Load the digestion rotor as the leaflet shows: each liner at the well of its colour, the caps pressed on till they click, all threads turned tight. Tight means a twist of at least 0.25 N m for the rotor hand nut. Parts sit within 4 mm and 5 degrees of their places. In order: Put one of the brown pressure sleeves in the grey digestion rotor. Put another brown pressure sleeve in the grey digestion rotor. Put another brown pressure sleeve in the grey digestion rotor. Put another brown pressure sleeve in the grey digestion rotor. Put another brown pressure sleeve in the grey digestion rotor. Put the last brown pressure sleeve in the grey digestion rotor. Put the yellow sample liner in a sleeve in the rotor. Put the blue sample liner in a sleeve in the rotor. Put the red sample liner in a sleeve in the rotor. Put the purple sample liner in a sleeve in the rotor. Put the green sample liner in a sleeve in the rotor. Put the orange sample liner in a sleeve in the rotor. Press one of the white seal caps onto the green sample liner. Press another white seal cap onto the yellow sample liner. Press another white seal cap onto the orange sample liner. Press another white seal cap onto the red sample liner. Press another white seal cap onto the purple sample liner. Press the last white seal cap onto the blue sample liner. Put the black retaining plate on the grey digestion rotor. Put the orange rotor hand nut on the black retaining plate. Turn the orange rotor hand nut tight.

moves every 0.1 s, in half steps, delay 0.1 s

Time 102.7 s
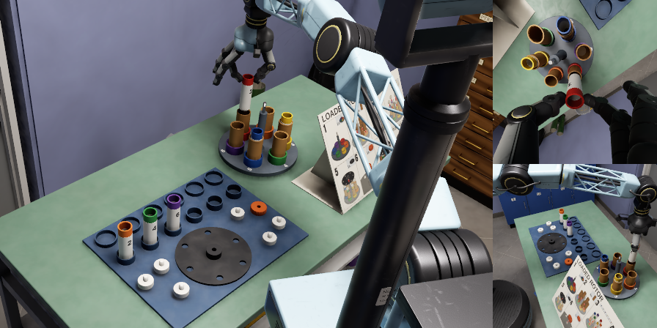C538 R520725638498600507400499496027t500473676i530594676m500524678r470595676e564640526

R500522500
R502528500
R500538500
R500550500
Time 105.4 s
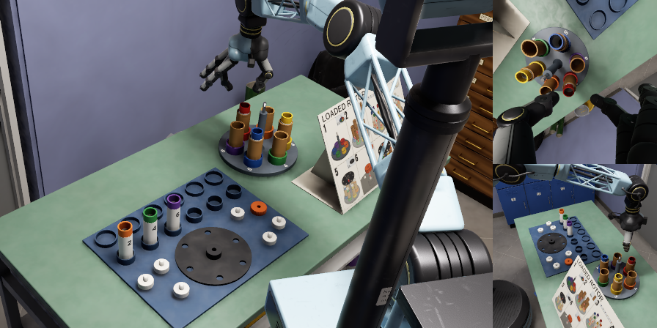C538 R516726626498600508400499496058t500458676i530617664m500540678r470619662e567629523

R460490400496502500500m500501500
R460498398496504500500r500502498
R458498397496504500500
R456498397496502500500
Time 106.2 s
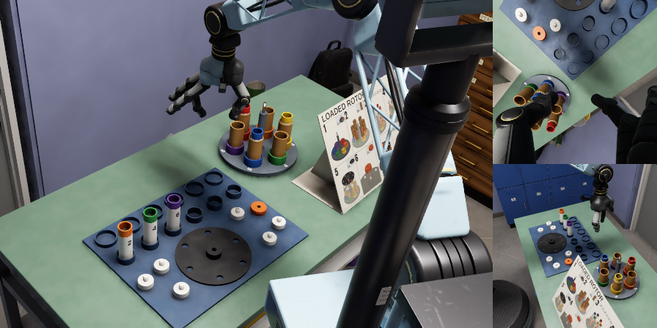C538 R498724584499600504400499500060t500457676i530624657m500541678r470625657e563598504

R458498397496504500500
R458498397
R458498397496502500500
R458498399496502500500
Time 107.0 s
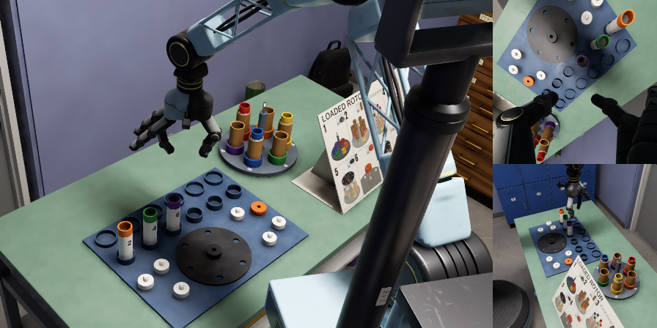C538 R481724540500600501400500504060t500457676i530624657m500541678r470625657e553583486

R472564435
R485572464
R495562487498500500500
R502544498
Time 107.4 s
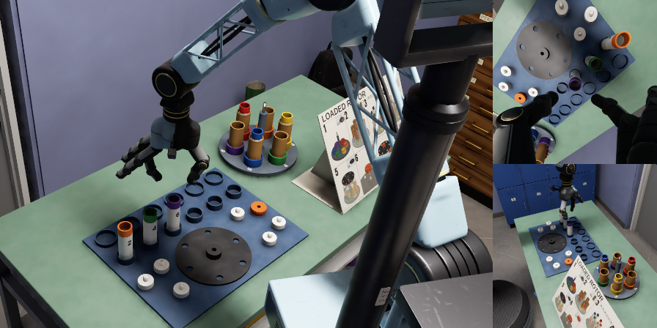C538 R476737529501600500400501505060t500457676i530624657m500541678r470625657e546585485

R502530500
R500516500
R500510498
hold
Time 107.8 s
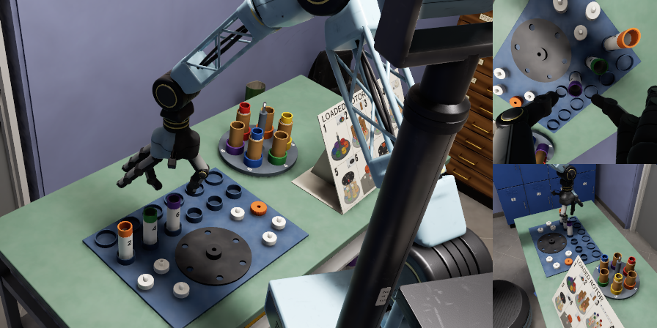C538 R476743529500600500400500505060t500457676i530624657m500541678r470625657e544589487

R500502500
hold
hold
R500510500t500502500m500498500
R500522502t500505500m500495500
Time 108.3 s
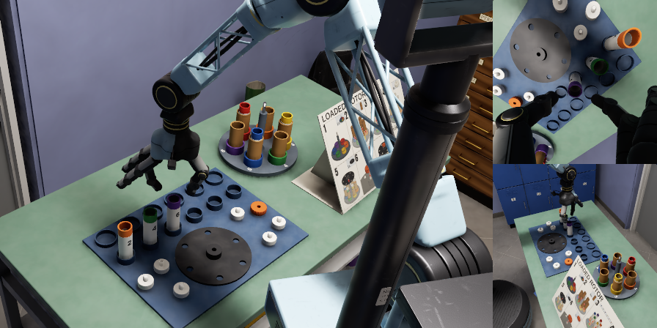C538 R476743529500600500400500505060t500457676i530624657m500541678r470625657e543590488

R500534502
R500540502t500505500m500495500
R502536500t500505500m500495500
R502526500t500505500m500495500e497516514
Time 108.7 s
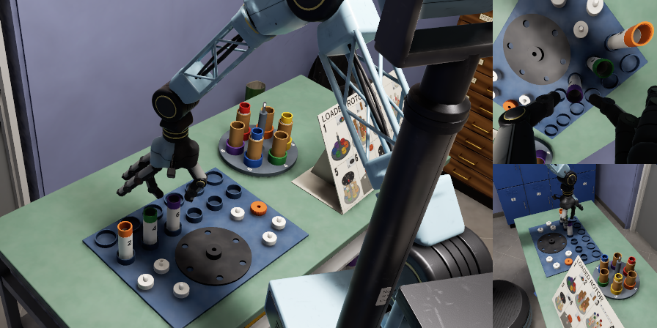C538 R476751529500600500400501505051t500462676i530624657m500536678r470625657e541593490

R500516500t500505500m500495500
R502512500t500505500m500495500
R500506500t500505500m500495500
Rt500505500m500495500
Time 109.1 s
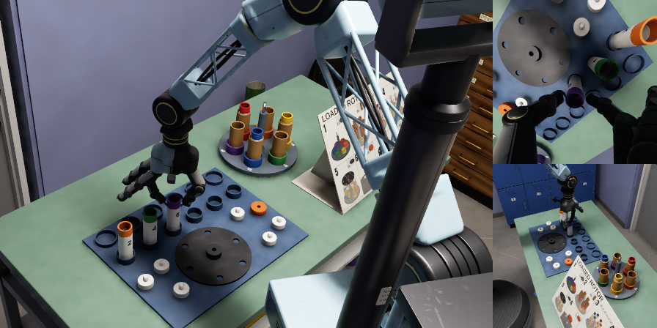C538 R476754529500600500400500505039t500467676i530624657m500530678r470625657e540596492

Rt500505500m500495500
Rt500505500m500495500
Rt500505500m500495500
Rt500502500m500496499
R500498500t500507498i500495504m500488496r500495505
R500486500t500511496i500493506m500481493r500493506
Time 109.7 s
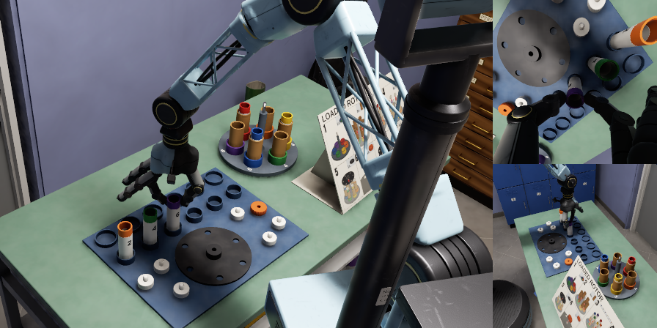C538 R476754529500600500400500505030t500472676i530624657m500526679r470625657e540596492

R500470500t500513495i500493506m500479492r500493506
R504442502t500514495i500492506m500479492r500490508
R507422511i500492506r500493505
R515412534500502502500i500492506r500495503
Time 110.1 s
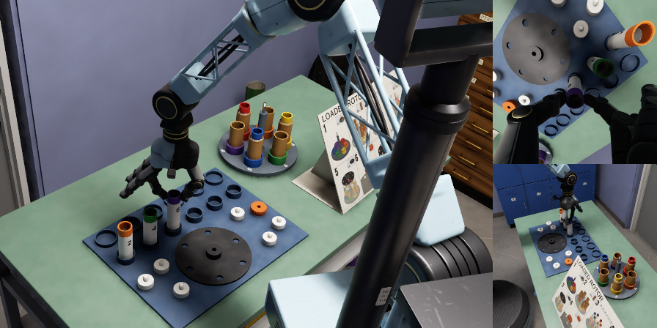C538 R476748529500600500400500505027t500474675i530617663m500524678r470614666e542592490

R526418559500504500500i500492505r500497502
R538436580500506500500i500492505
R541452592498506500500i500493504
R543462597498508500500i500492504
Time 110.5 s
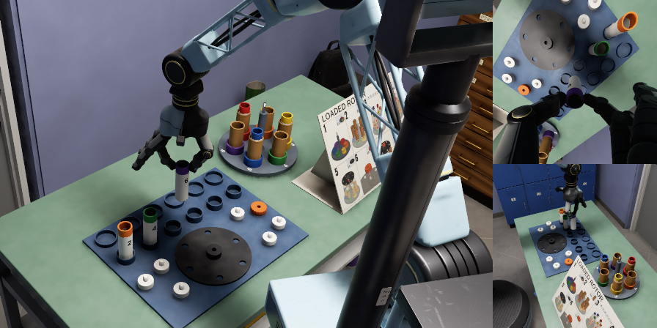C538 R481731540500600501400500507027t500474675i530607670m500524678r470605672e551586488

R545466599500508500500
R545466599502508500500i500494503
R545466599500506500500i500494503
R545466599500508500500
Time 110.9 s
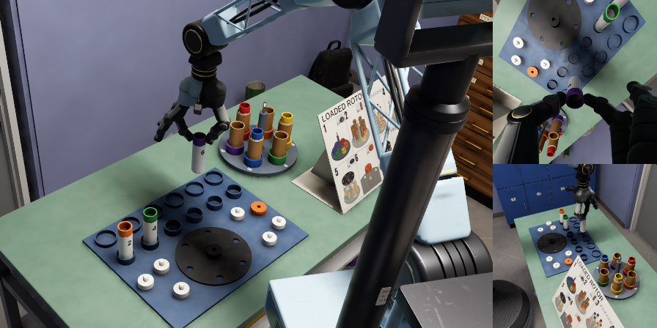C538 R490724561499600500401499513027t500474675i530599674m500524678r470605672e558589494

R545468599500508500500
R545466597502508500500
R547466597502508500500
R545466599502508500500
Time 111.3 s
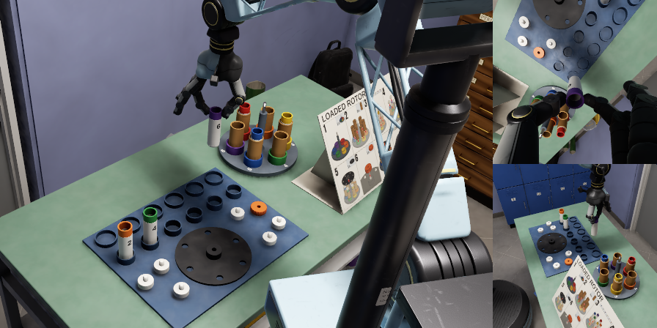C538 R499717582499600500402499518027t500474675i530595676m500524678r470605672e563594501

R545466599500506500500
R545468599500506500500
R545476599502506500500
R541504590502506500500
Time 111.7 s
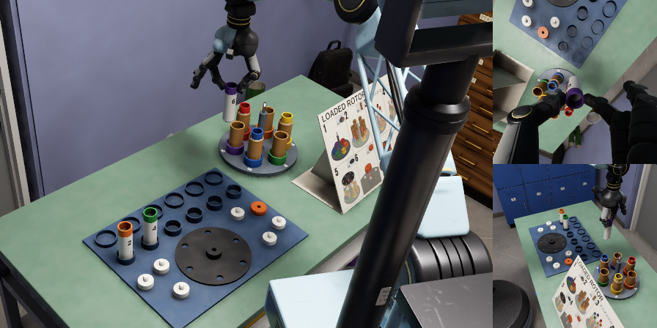C538 R508709603499600499403499523027t500474675i530595676m500524678r470605672e566603509

R535536578
R521558548
R508562519
R502546500
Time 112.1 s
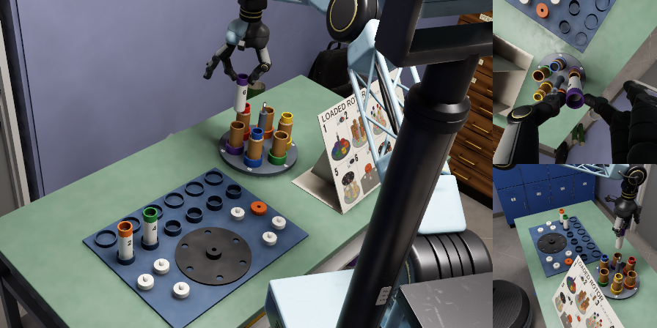C538 R515715619499600499403499525027t500474675i530595676m500524678r470605672e566618518

R500530498
R500518500502502500500
R500512500
hold
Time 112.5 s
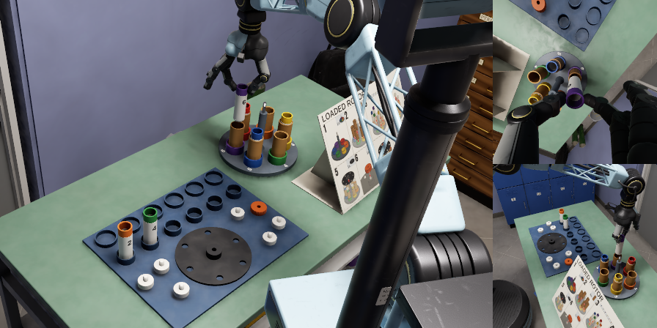C538 R516723619499600500403499526027t500474675i530595676m500524678r470605672e565621519

hold
hold
R498508498
R498516498
R500522498
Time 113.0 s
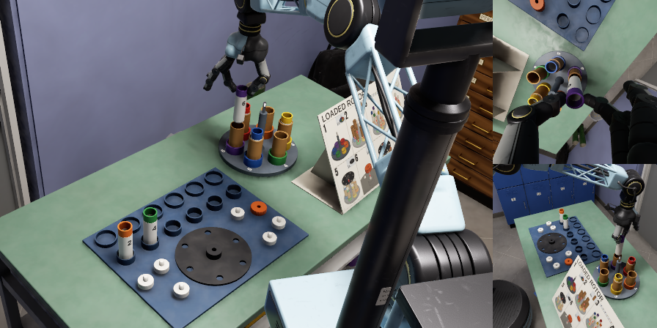C538 R516724619499600501404499526027t500474675i530595676m500524678r470605672e565621519

R500522500
R500524500
R500526500
R500536500
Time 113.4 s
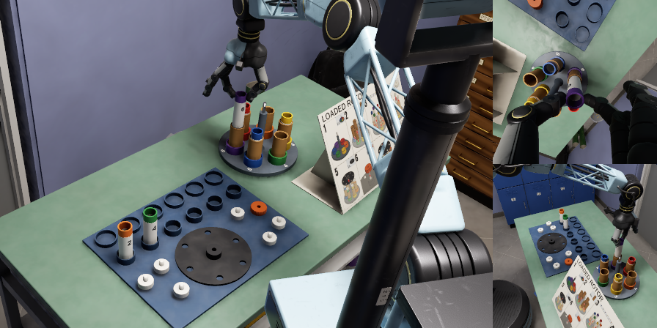C538 R515729619499600500404499526027t500474675i530595676m500524678r470605672e565623520

R500548500
R500566498
R500574498
R500564500
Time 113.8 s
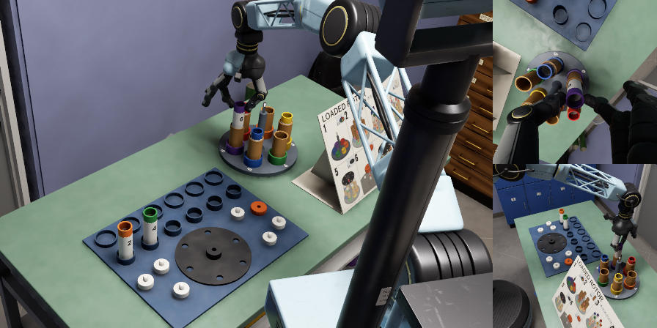C538 R515739619499600500404499526027t500474675i530595676m500524678r470605672e564628522

R502546500
R502528500
R502518498
R500508500
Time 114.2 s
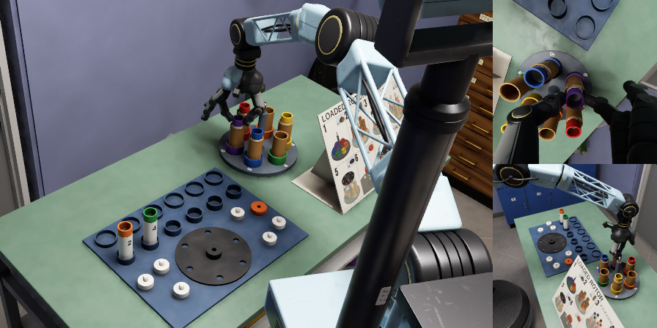C538 R515750619499600500404499526027t500474675i530595676m500524678r470605672e564633524

hold
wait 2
Rt500506498m500489497r500501499
Rt500500499m500499500r500501500
R500504498t500499500m500501500
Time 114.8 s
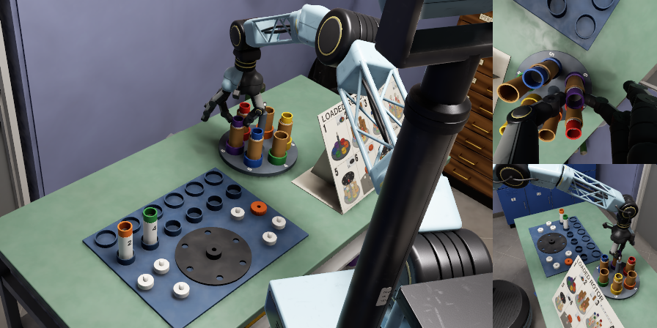C538 R515750619499600501404499526028t500473675i530595676m500524678r470604673e563634524

R500502498r500502499
R500488500t500499500m500501500
R500470500t500499500r500499501
R499442494t500495500i500502499m500505500r500501500e511466491
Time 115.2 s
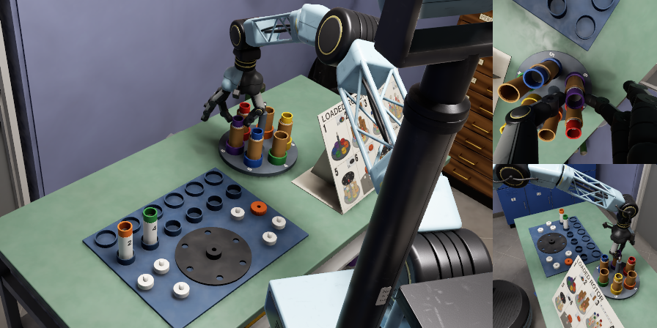C538 R515749619499600501403499526032t500472675i530595676m500527678r470606671e564633524

R494424483500498500500t500491500i500515492m500509500r500509493
R478422458t500488500i500520488m500511500r500509494
R463436430500496500500t500488500i500520487m500511500r500512492
R451460409498494500500t500492500i500516489r500512490
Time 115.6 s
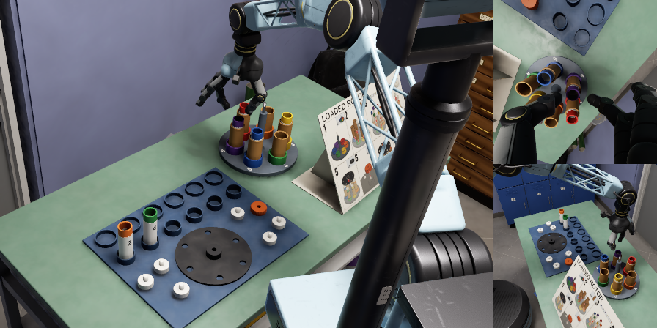C538 R512735613498600501403498525049t500463675i530609669m500535678r470613667e565622520

R451478403498494500500i500511491r500508493
R449490401498494500500i500507494r500505496
R448490398498494498500i500503497r500505496
R446490398498492498500i500505496
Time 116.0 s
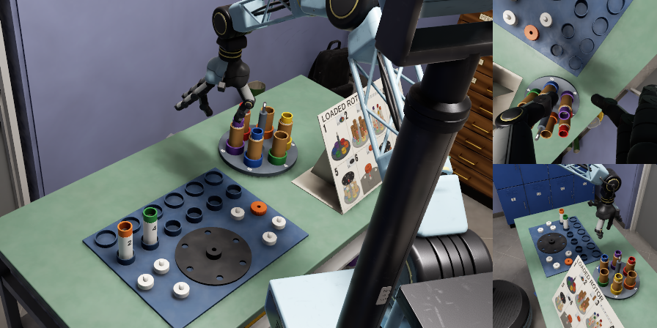C538 R502730592498600501402498521060t500457675i530620661m500541678r470619662e563607510

R448490400498492500500i500505496r500505496
R448492400498492500500i500505496
R448490398498494500500
R448490398498494500500r500502498
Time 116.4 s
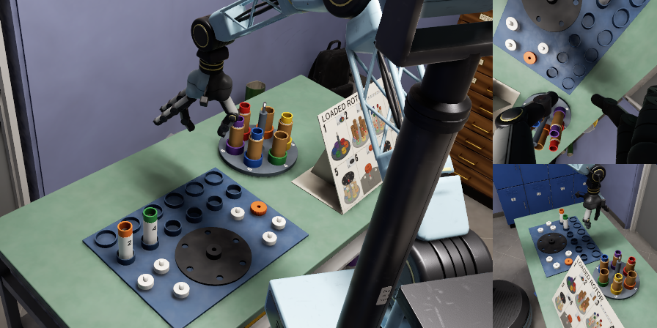C538 R491728571499600501401499515060t500457675i530624658m500541678r470623659e558596501

R448490398498492500500
R449492401500492500500
R448492400500492500500
R448492398498492500500
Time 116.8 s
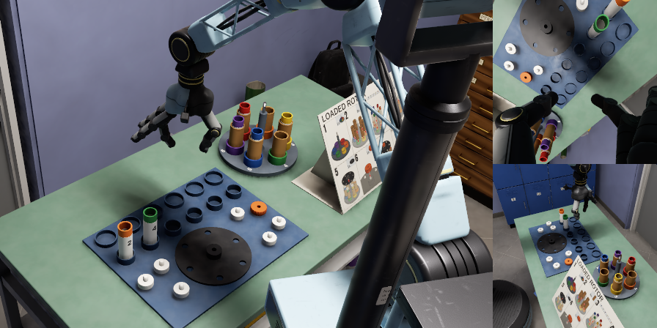C538 R480727549499600501401499510060t500457675i530625657m500541678r470623659e553588492

R448490398498494500500
R448494400498494498500
R447500402498494500500r500503497
R454528411498494500500
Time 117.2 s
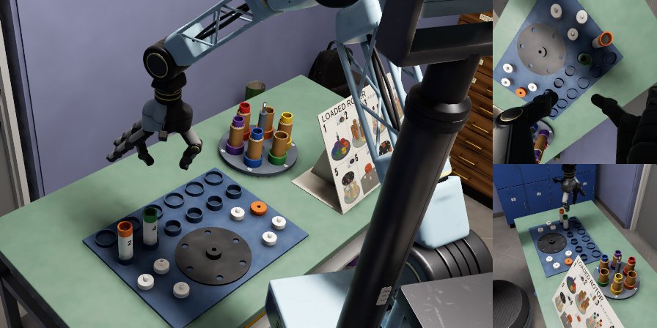C538 R469725528500600500400500505060t500457675i530625657m500541678r470623659e547583482

R463554428
R478568456
R490566483
R500548498
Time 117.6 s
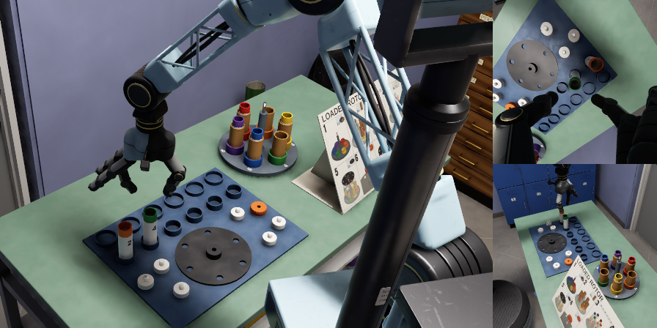C538 R462736515500600500400500503060t500457675i530625656m500541678r470622659e538585480

R502532500
R502518500
R502512500
hold
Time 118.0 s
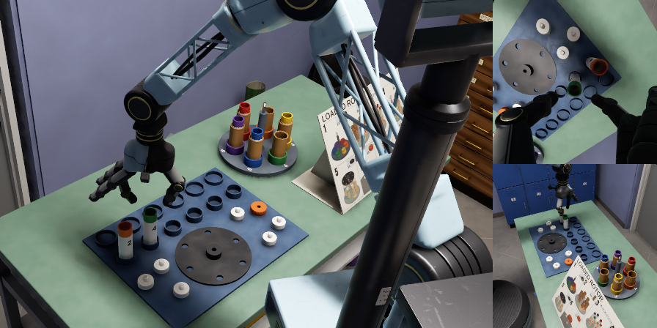C538 R463743515500600500400500503060t500457675i530625656m500541678r470622659e535589482

R500502500
hold
hold
R500508500t500501500m500498500r500502498
R500520500502500500500t500504500m500495500
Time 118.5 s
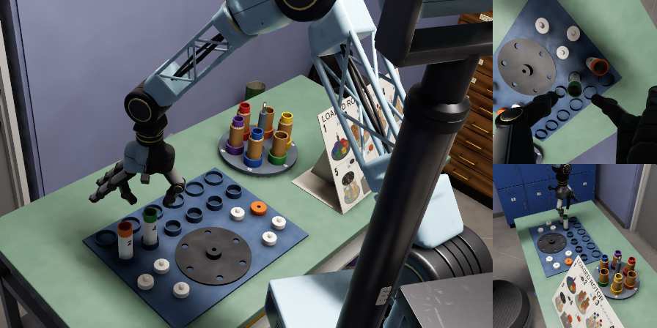C538 R463743515500600500400500503060t500457675i530625656m500541678r470622659e535590482

R500534500
R502540500t500504501m500495500
R502536500t500504500m500495500e490524515
R500526500t500504500m500495500
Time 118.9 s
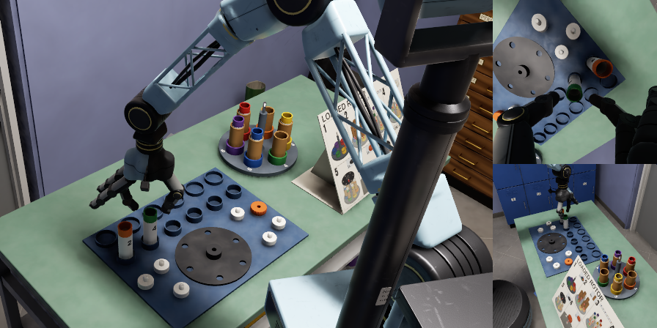C538 R463750515500600500400500503053t500460676i530625656m500536678r470621660e532593484

R500516500t500505500m500495500
R500512500t500505500m500495500
Rt500505500m500495500
Rt500505500m500495500
